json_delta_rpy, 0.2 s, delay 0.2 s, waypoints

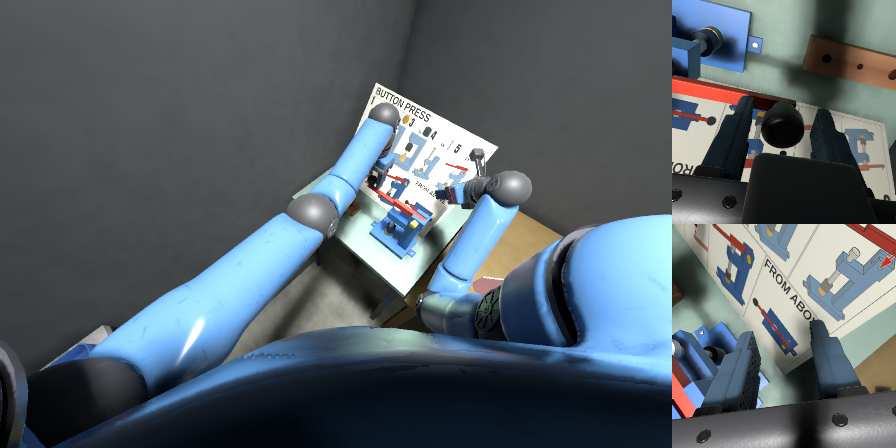R 471 -419 254, 61 -2 -79, 9 -99 10, 43. L 579 -216 224, 0 0 -100, 79 62 0, 50. Base. Camera 97 -12 800, 50 -9 -86, -17 -99 0

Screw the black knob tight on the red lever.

{"right": {"position": {"x": 0.6, "y": 1.0, "z": 0.2}, "rotation": {"roll": 0.0, "pitch": -0.1, "yaw": 0.3}}, "left": {"position": {"x": -0.7, "y": 0.0, "z": -0.4}, "grip": 0.28}, "base": {"forward": 0.1, "left": -0.2, "turn_left": 0.0}}
